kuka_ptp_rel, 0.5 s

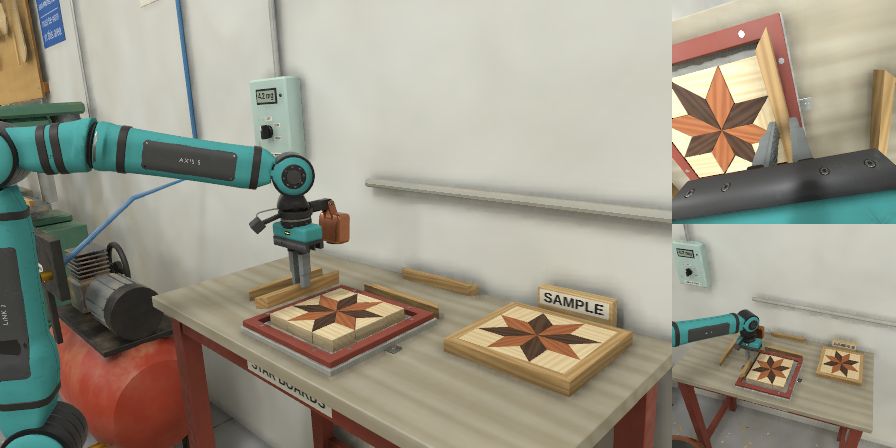R joints 7 -3 107 0 76 -32, 613 -69 927, 0 0 -100, -41 91 0, 16. Camera 397 -1138 1291, 26 94 -22, 96 -28 -7

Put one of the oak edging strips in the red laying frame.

PTP_REL {A1 0.31, A2 0.37, A3 1.05, A4 0.00, A5 -1.42, A6 -0.31}
GRIP(0.4)
